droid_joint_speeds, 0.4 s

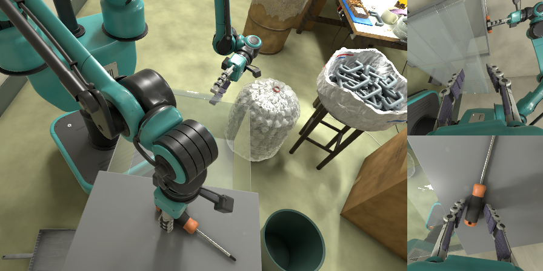R joints -6 55 102 0 90 -11, 737 -98 240, 0 0 -100, 30 -95 0, 46. L joints 40 57 165 78 111 -4, 484 251 187, 31 -93 -20, 7 -19 98, 56. Torso joints 81. Camera 858 -216 770, -37 45 -81, 63 76 14

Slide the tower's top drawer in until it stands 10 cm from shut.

[0.00, -0.05, -0.11, 0.00, 0.00, 0.00, 0.60, -0.06, -0.02, -0.01, -0.02, -0.06, -0.01, 0.52, 0.000]
